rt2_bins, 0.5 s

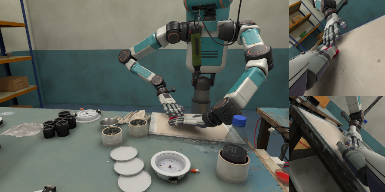R 292 -195 752, 25 11 -96, 87 40 28, 27, tips 55 104 75, 27 141 91, 5 150 97, -18 142 92, -40 120 81. L 471 -123 750, -15 -18 -97, 64 73 -23, 26, tips 56 -104 74, 27 -140 92, 4 -150 97, -18 -142 92, -40 -120 81. Camera 1183 -224 1148, -95 -12 -30, -13 99 -1

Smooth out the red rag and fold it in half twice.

0 129 128 122 128 128 128 181 128 128 128 128 128 128 128 128 128 128 128 128 128 128 128 128 128 128 128 128 128 225 128 128 128 128 128 127 128 128 128 128 128 128 128 128 128
